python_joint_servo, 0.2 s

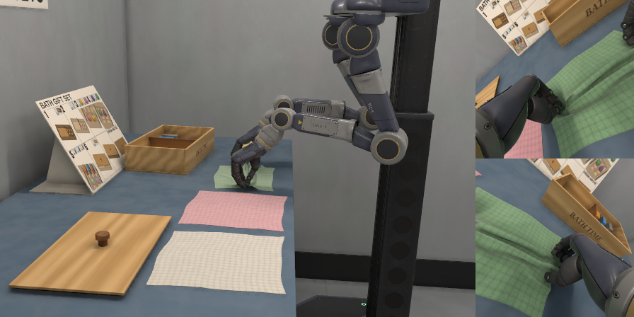R joints 36 -22 -44 110 -17 -55 7, 382 -98 16, 1 5 -100, 100 0 1, 42, tips 15 19 125, 21 75 125, 4 77 126, -12 76 122, -28 78 109. L joints -4 -17 -14 111 -13 -58 19, 376 113 16, 1 -5 -100, -100 1 -1, 0, tips 12 -38 123, 21 -46 124, 4 -47 125, -12 -47 122, -28 -49 109. Torso joints 636. Base. Camera 262 1563 475, 9 -96 -26, -100 -10 2
right.servo_j([0.627, -0.391, -0.775, 1.913, -0.292, -0.965, 0.121])
right.gripper.move(0.042)
right.move_thumb(0.015, 0.019, 0.125)
right.move_index(0.021, 0.075, 0.125)
right.move_middle(0.004, 0.077, 0.126)
right.move_ring(-0.012, 0.076, 0.122)
right.move_little(-0.028, 0.078, 0.109)
left.servo_j([-0.065, -0.296, -0.240, 1.942, -0.229, -1.011, 0.337])
left.gripper.move(0.000)
left.move_thumb(0.012, -0.038, 0.123)
left.move_index(0.021, -0.046, 0.124)
left.move_middle(0.004, -0.047, 0.125)
left.move_ring(-0.012, -0.047, 0.122)
left.move_little(-0.028, -0.049, 0.109)
torso.move(0.636)
base.move(0.000, 0.000, 0.000)

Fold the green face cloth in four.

right.servo_j([0.623, -0.395, -0.774, 1.936, -0.292, -0.985, 0.117])
right.gripper.move(0.045)
right.move_thumb(0.015, 0.018, 0.125)
right.move_middle(0.004, 0.080, 0.126)
left.servo_j([-0.064, -0.287, -0.248, 1.956, -0.237, -1.036, 0.349])
left.move_thumb(0.019, -0.067, 0.108)
left.move_index(0.018, -0.028, 0.115)
left.move_middle(0.005, -0.037, 0.120)
left.move_ring(-0.012, -0.048, 0.121)
